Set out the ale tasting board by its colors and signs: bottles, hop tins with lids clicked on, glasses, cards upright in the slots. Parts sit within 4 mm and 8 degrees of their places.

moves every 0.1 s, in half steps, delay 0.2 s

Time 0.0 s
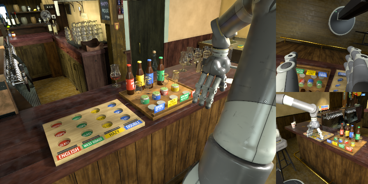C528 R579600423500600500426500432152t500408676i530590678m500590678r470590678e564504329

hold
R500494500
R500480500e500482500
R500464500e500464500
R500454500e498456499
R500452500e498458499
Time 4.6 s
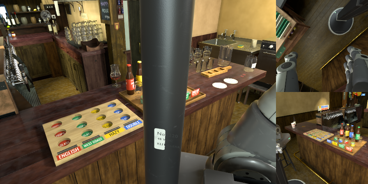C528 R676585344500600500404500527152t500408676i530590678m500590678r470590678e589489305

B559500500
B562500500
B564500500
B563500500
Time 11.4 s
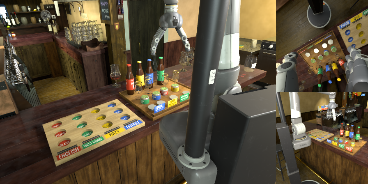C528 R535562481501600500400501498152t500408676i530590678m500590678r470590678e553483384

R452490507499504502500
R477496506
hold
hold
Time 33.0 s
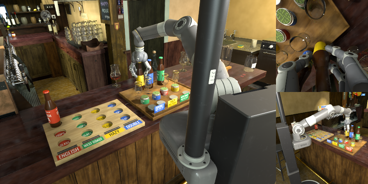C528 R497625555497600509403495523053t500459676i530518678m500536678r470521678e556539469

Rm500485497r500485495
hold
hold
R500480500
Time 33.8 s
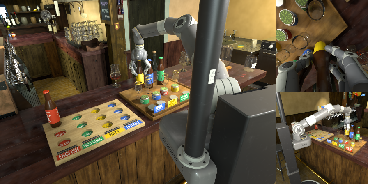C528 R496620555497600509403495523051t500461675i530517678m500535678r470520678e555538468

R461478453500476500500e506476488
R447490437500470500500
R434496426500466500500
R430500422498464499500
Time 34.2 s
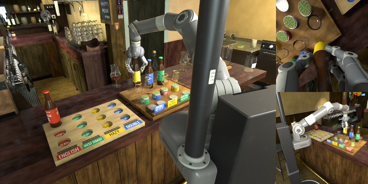C528 R489614546495599509401494510051t500461675i530517678m500535678r470520678e555532466

R430500422498462499500
R430502422499464502500e488488492
R432500421499464502500e488492494
R432500421500464500500
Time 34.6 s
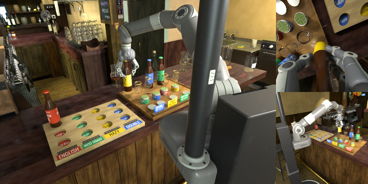C528 R473615529494600507402495481051t500461675i530517678m500535678r470520678e553527462

R430500422500464500500
R430500422497464501500
R432500423497464501500
R433500424500464500500e467504494
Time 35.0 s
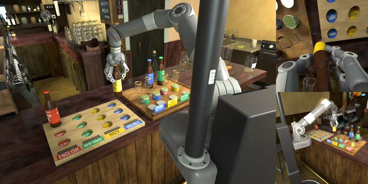C528 R458615511492600505411495455051t500461675i530517678m500535678r470520678e548525460

R432500423500464500500
R431500420499464502500
R432500423499466502500
R438500428500468500500
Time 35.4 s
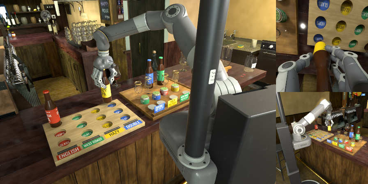C528 R442616494491600502427495432051t500461675i530517678m500535678r470520678e540526459

R446502439500470500500
R464510460499480502500
R485518481499492502500e490516506
R497512496
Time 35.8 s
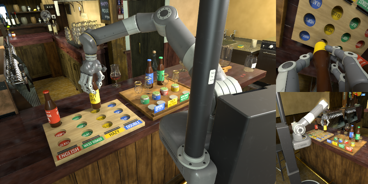C528 R429617479491600500446495416051t500461675i530517678m500535678r470520678e530527456

R500502500
hold
hold
hold
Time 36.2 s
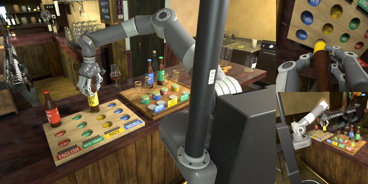C528 R428619478490600499447494415051t500461675i530517678m500535678r470520678e529530456

hold
hold
R501500498
R502502501
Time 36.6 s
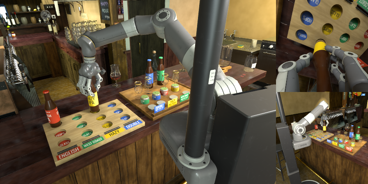C528 R428619478490599499447494415051t500461675i530517678m500535678r470520678e529530457

R502510501
R502516501
R501520498
R501518498
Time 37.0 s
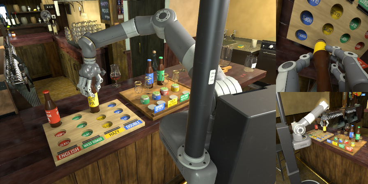C528 R428621478490600499447494416051t500461675i530517678m500535678r470520678e529530457

hold
R500500500
hold
hold
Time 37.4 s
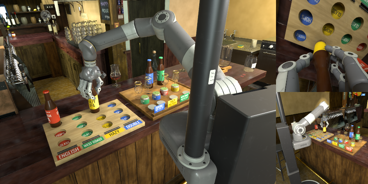C528 R428624478490600499447494415051t500461675i530517678m500535678r470520678e529531458

Rt500520495i500490496m500488497r500489496
Rt500507499i500496499m500496499r500496499
Rt500499500i500501500m500501500r500501500
Rt500498500i500502500m500502500r500502500
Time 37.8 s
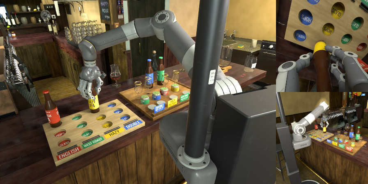C528 R428624478490600499447494416051t500461675i530517678m500535678r470521678e528532458

Rt500497500i500504500m500504500r500503500
Rt500497500i500504500m500504500r500504500
Rt500488500i500520500m500511500r500516500
R502494501t500491500i500522500m500508500r500520500
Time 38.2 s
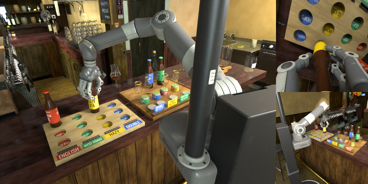C528 R428624478490599499447494416057t500458676i530520678m500538678r470523678e528531458

R500478500t500496500i500524499m500505500r500524499
R501458498t500502500i500514499m500499500r500513499
R501432498t500504500i500505500r500504500
R502410501r500498500e507468481
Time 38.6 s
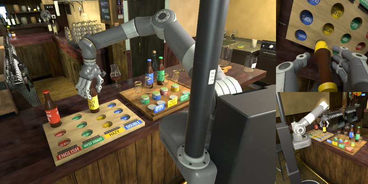C528 R428621478490599499447494416073t500450676i530543678m500546678r470544678e529530457

R503398504e508468479
R512402511i500499500
R535432533502508501500i500499500
R560466559502516501500
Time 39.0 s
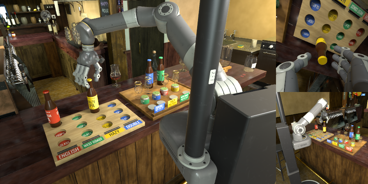C528 R428601478490599499447494415068t500453676i530545678m500545678r470545678e530523453

R577486575502520501500
R579492578503520499500
R577496573503518499500e553494511
R574496571504518502500
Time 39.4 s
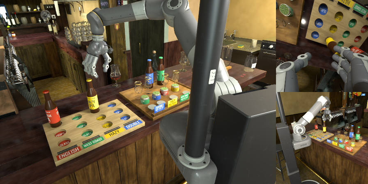C528 R442593492489599503437495422068t500453676i530545678m500545678r470545678e539518452

R577496575504520502500
R578494576503520499500
R575494574503518499500
R573496573504518500500e537504507
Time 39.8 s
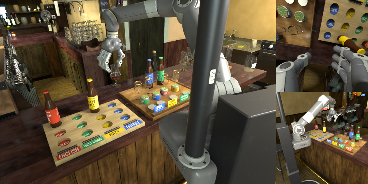C528 R459592508489599506427496432068t500453676i530545678m500545678r470545678e551516453

R577498575504520500500
R578496576503520499500
R577494575503518499500
R574496571504518500500
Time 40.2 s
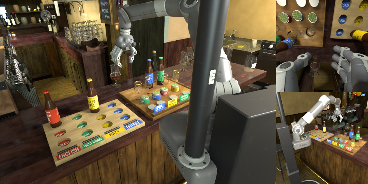C528 R476591525490599510417497444068t500453676i530545678m500545678r470545678e558516455

R576496572504520500500
R577494575504520500500e517518515
R577496575504518500500e515522519
R575496574505518498500e509522518
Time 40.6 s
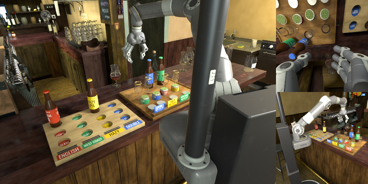C528 R493590542491599514410498457068t500453676i530545678m500545678r470545678e563518456

R572496570504518497500
R564496564503516499500
R545506548503512499500
R527512527503508499500
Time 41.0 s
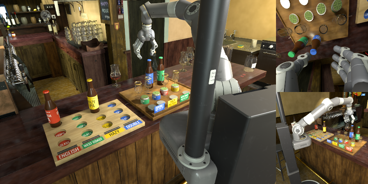C528 R510589558494598517405499469068t500453676i530545678m500545678r470545678e565524461

R511508510
hold
hold
hold
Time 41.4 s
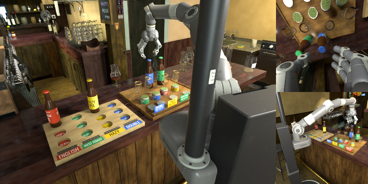C528 R515591563495598518403500474068t500453676i530545678m500545678r470545678e565527463

R500500500
hold
hold
R500516500
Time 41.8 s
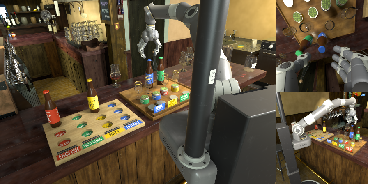C528 R515591563495598519403500474068t500453676i530545678m500545678r470545678e565527463

R499536497
R499558497
R500572500
R502582501e522526514
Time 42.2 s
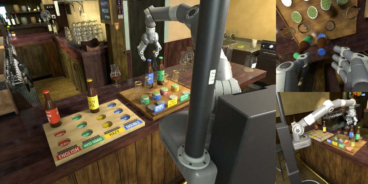C528 R515596563495598519403500474068t500453676i530545678m500545678r470545678e566528463

R501584498
R501580498
R500572500t500503500i500497500m500497500r500497500
R500556500t500505500r500498500
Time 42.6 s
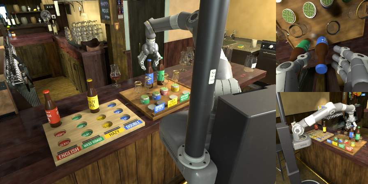C528 R515614563495598519403500474068t500453676i530545678m500545678r470545678e569533466

R500538500t500503500i500497500r500497500
R501518498t500507499i500497500m500497500r500497500
R501506498t500501500i500499500m500499500r500498500
Rt500499500r500499500
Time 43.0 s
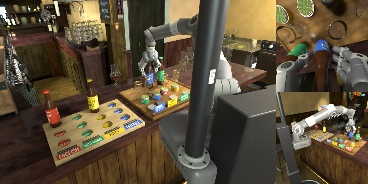C528 R515625563495598519403500474062t500456676i530542678m500542678r470543678e570537468

hold
Rt500504500i500496500m500496500r500496500
Ri500495500m500495500r500495500
Ri500495500
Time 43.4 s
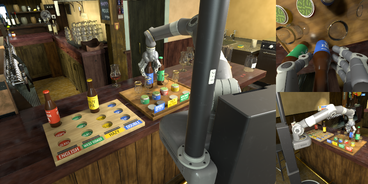C528 R515626563495598519403500474061t500457676i530541678m500541678r470541678e571537469

Rt500499500i500495500m500495500r500495500
Rt500499500i500495500m500500501r500495500
Ri500495500m500501500r500495500
Ri500495500m500501500r500495500
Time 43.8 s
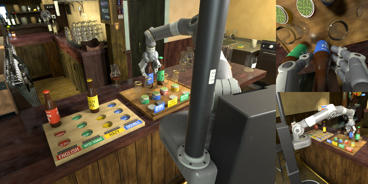C528 R515626563495598519403500474054t500459676i530535678m500537678r470536678e571537469

Ri500495500r500495500
Ri500495500r500495500
Ri500495500r500495500
Ri500495500r500496500
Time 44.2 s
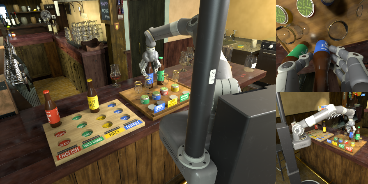C528 R515626563495598519403500474056t500459676i530530678m500538678r470530678e571537469

Ri500495500r500496500
Ri500495500r500496500
Ri500495500r500496500
Ri500495500r500495500
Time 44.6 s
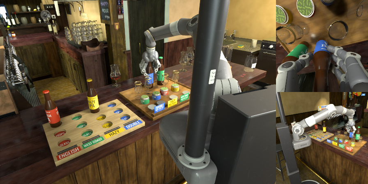C528 R515626563495598519403500474056t500459676i530524678m500538678r470525678e571537469

Ri500495500r500501500
R500500500t500506499i500498499m500497499r500498499
Rt500517496i500494497m500491498r500493497
Rt500527493i500489495m500486497r500487496
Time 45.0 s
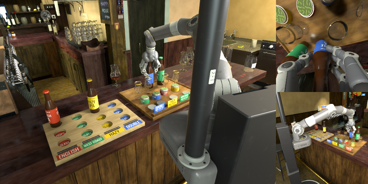C528 R515626563495598519403500474057t500458676i530520679m500538678r470523678e571537469

Rt500528492i500487495m500487497r500487496
Ri500486495m500486497r500486496
Ri500485495m500485497
hold
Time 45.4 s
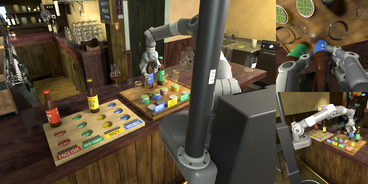C528 R515626563495598519403500474051t500462675i530520678m500536678r470522678e571537469

hold
R496480498
R491464495
R468464484502494501500
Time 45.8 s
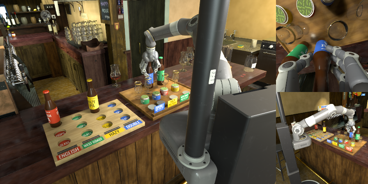C528 R515626563495598519403500474050t500462675i530520678m500536678r470522678e571537469

R444474469500488500500e488488494
R423484457500484500500
R413492447500482500500
R409494436500480500500
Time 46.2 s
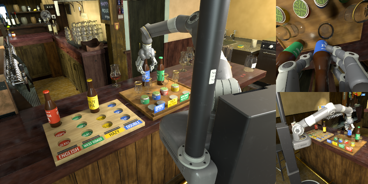C528 R506619558494598519405500468050t500462675i530520678m500536678r470522678e569534467

R415492428500480500500
R423492421500480500500e487478487
R432494416500480500500
R437494412500482500500
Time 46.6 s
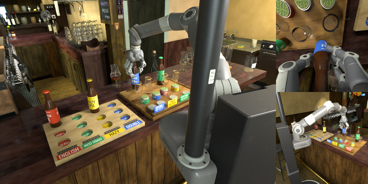C528 R486618543491598518411500454050t500462675i530520678m500536678r470522678e563530465

R437494408499482502500
R439494408499480502500
R441494409498480499500e484484487
R438494410498480499500
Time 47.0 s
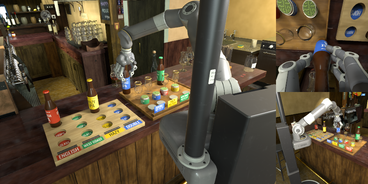C528 R472618524488598517419500442050t500462675i530520678m500536678r470522678e560524461

R440494411500482500500
R442494415499482502500
R449496423499484502500
R467508450500490500500
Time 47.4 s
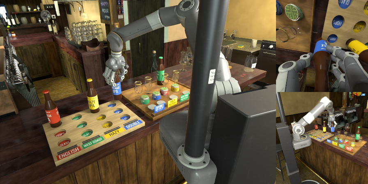C528 R460617506487598515427501432050t500462675i530520678m500536678r470522678e555520458

R483516476498494499500
R494512490
hold
hold
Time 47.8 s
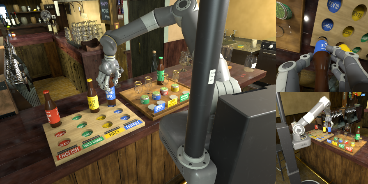C528 R451619494486598513434500425050t500462675i530520678m500536678r470522678e551519456

hold
hold
R502500501499500502500
R502502501e507510508
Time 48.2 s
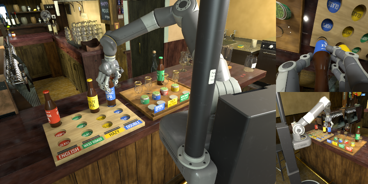C528 R451619494486598513434500425050t500462675i530520678m500536678r470522678e550520457

R501508498e504512509
R500516500e499508506
R500520500
R501518498
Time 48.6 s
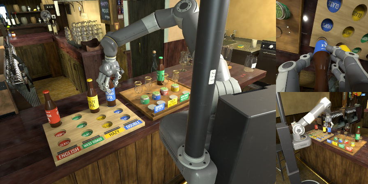C528 R451621494485598512434499425050t500462675i530520678m500536678r470522678e551521458

hold
R501500498
hold
hold
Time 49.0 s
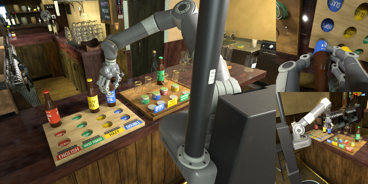C528 R451625494485598512434499425050t500462675i530520678m500536678r470522678e551523459

R502498501t500514497i500493498m500492499r500493498
Rt500499500i500499500m500499500r500499500
Rt500498500i500501500m500501500r500501500
Rt500498500i500503500m500503500r500503500
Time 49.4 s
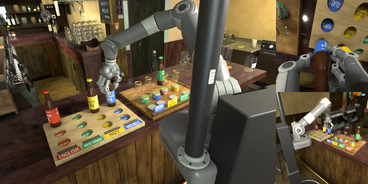C528 R451625494485598512434499425051t500461675i530520678m500536678r470522678e551523459

Rt500498500i500504500m500504500r500504500
Rt500493500i500513500m500508500r500513500
Rt500489500i500525499m500509500r500523499
R500496500t500492500i500520500m500506500r500518500
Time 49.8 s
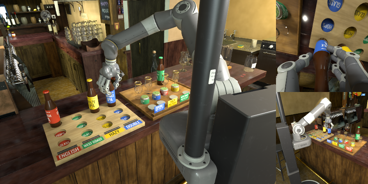C528 R451625494485598513434499425057t500458676i530523678m500539678r470526678e551523459

R500480500t500497500m500501500r500510500
R500458500t500502500i500503500
R501430498t500503500
R500410500
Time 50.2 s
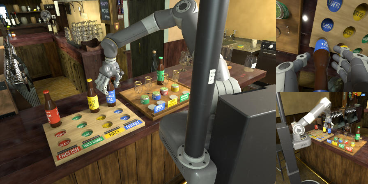C528 R451621494485598512434499425072t500450676i530544678m500545678r470544678e551522458

R502400501
R507400508e512472477
R528414528500506500500
R552436549500512500500
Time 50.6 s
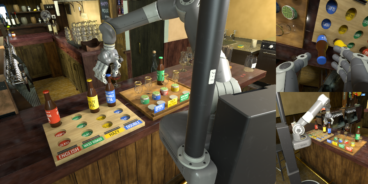C528 R452601494485598513434499425069t500453676i530544678m500545678r470544678e553514452

R567464563500516500500
R573488568500518500500
R575500574502520501500
R577500575502520501500e539506506
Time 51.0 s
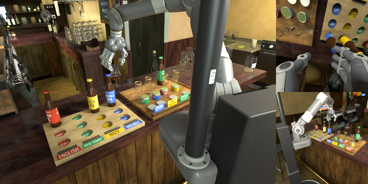C528 R463589505485598514427499432068t500453676i530544678m500545678r470544678e559510449

R577500573502518501500e537508507
R577500573502518501500e531508505
R577500573503518499500e529510506
R577500573504518500500
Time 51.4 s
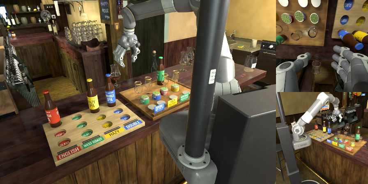C528 R481589522487598517418499443068t500453676i530544678m500545678r470544678e567510450

R576500572504518502500
R576500572502518501500
R576500572503518499500
R575500574503518499500
